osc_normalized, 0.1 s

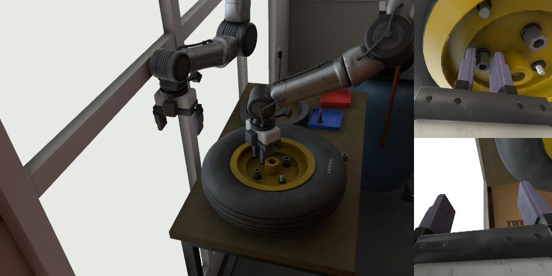R 420 -315 252, 0 0 -100, 0 100 0, 94. L 322 -119 111, 0 0 -100, 66 75 0, 24. Camera 1198 94 837, -74 -32 -59, -33 94 -10

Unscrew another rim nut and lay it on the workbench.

[0.000, 0.000, 0.000, 0.000, 0.000, 0.000, -1.00, 0.000, -0.005, 0.004, -0.001, 0.002, -0.358, 0.50]
